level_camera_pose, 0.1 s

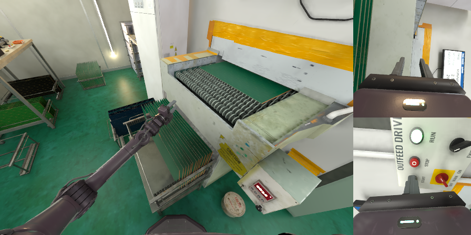R 769 -30 321, 78 -5 63, 14 99 -9, 0. L -15 451 566, 54 -5 84, -6 -100 -3, 40. Base. Head -2 44. Camera 1318, 0 70 71, 100 0 0
R692493330578495563514599491000 L496613391554495584494400497040 B500500500 E500500

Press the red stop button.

R696493322578495563514599491000
